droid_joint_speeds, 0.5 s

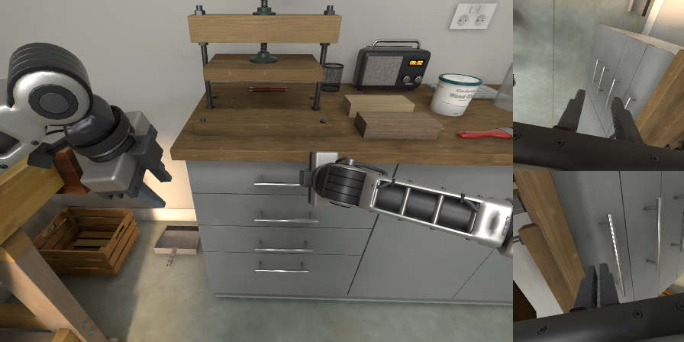R joints 69 36 -84 95 17 -59 -13, 627 -131 111, 85 6 -52, -52 1 -85, 6. L joints 67 45 -48 119 71 -101 -32, 450 160 211, 36 -18 -91, 93 -2 37, 38. Torso joints 342. Base. Head 0 35. Camera 128 0 473, 82 0 -57, 0 -100 0

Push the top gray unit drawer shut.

[0.18, 0.28, 0.11, 0.45, 0.68, -0.31, -0.24, 0.78, 0.00, 0.00, 0.00, 0.00, 0.00, 0.00, 0.00, 0.65, 0.000, 0.000, 0.000, 0.000, 0.00, 0.00]
